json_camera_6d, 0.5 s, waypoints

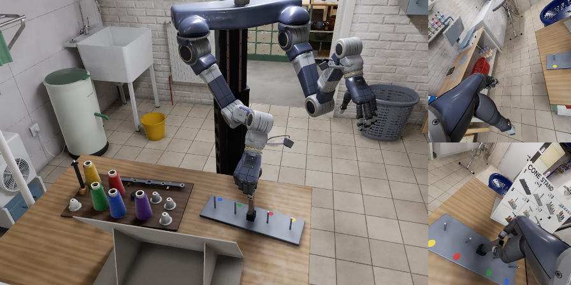R 122 169 1077, 4 82 57, -39 53 -75, 4, tips 15 32 124, 16 58 126, 7 45 63, -10 43 56, -22 42 51. L 469 -82 1128, 3 82 57, -26 -54 80, 96, tips 15 12 123, 21 -106 124, 4 -106 125, -13 -107 122, -28 -104 102. Base. Camera 1756, -4 -82 -57
{"right": {"position": [0.122, 0.169, 1.077], "rotation": [0.920, 0.193, -0.342, -0.391, 0.532, -0.751], "gripper": 0.004, "thumb": [0.015, 0.032, 0.124], "index": [0.016, 0.058, 0.126], "middle": [0.007, 0.045, 0.063], "ring": [-0.010, 0.043, 0.056], "little": [-0.022, 0.042, 0.051]}, "left": {"position": [0.469, -0.082, 1.128], "rotation": [-0.965, 0.176, -0.195, -0.260, -0.545, 0.797], "gripper": 0.096, "thumb": [0.015, 0.012, 0.123], "index": [0.021, -0.106, 0.124], "middle": [0.004, -0.106, 0.125], "ring": [-0.013, -0.107, 0.122], "little": [-0.028, -0.104, 0.102]}, "base": [0.000, 0.000, 0.000]}

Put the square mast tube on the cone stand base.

{"right": {"position": [0.122, 0.176, 1.081], "rotation": [0.923, 0.189, -0.334, -0.382, 0.534, -0.754], "gripper": 0.004, "thumb": [0.015, 0.031, 0.124], "index": [0.016, 0.059, 0.126], "middle": [0.007, 0.045, 0.063], "ring": [-0.010, 0.043, 0.056], "little": [-0.021, 0.042, 0.051]}, "left": {"position": [0.469, -0.081, 1.128], "rotation": [-0.965, 0.176, -0.195, -0.260, -0.544, 0.797], "gripper": 0.096, "thumb": [0.015, 0.012, 0.123], "index": [0.021, -0.106, 0.124], "middle": [0.004, -0.106, 0.125], "ring": [-0.013, -0.107, 0.122], "little": [-0.028, -0.104, 0.102]}, "base": [0.000, 0.000, 0.000]}
